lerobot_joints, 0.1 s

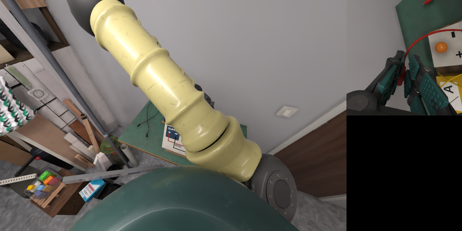R joints 124 -16 -42 133 -51 2 42, 458 -575 247, -10 -65 -76, 6 76 -65, 12. Torso joints 829. Base. Head -34 49. Camera 115 -42 815, 55 -37 -75, -55 -83 0
{"j1.pos": 123.8, "j2.pos": -16.0, "j3.pos": -42.0, "j4.pos": 132.8, "j5.pos": -50.8, "j6.pos": 1.9, "j7.pos": 42.3, "grip.pos": 10, "t1.pos": 828.8, "forward.pos": 0.0, "left.pos": 0.0, "turn_left.pos": 0.0, "pan.pos": -33.6, "tilt.pos": 48.7}

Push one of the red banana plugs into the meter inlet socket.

{"j1.pos": 126.5, "j2.pos": -14.8, "j3.pos": -32.0, "j4.pos": 127.0, "j5.pos": -53.9, "j6.pos": -19.6, "j7.pos": 35.4, "grip.pos": 0, "t1.pos": 828.5, "forward.pos": 0.0, "left.pos": 0.0, "turn_left.pos": 0.0, "pan.pos": -33.4, "tilt.pos": 48.7}
